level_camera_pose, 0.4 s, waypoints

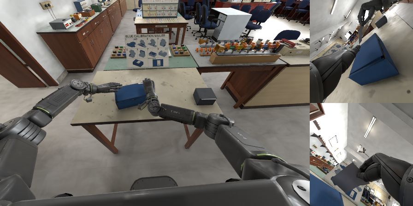R -63 421 513, -24 42 88, -11 -91 40, 0, tips 13 37 104, 17 46 105, 4 45 105, -10 43 101, -24 42 92. L -287 505 491, 25 95 20, -77 32 -55, 24, tips 46 -87 63, 22 -118 85, 4 -129 86, -15 -121 82, -34 -103 71. Base. Head -4 50. Camera 592, 0 77 64, 100 0 0
R484605378476542588489409540000t500500500i500500500m500500500r500500500l500500500 L428626373525595520423532445024t500500500i500500500m500500500r500500500l500500500 B500500500 E500500

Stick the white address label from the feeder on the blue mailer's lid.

R466610382473543586487410541001t501513495i500490496m500495497 Li500498497m499500500
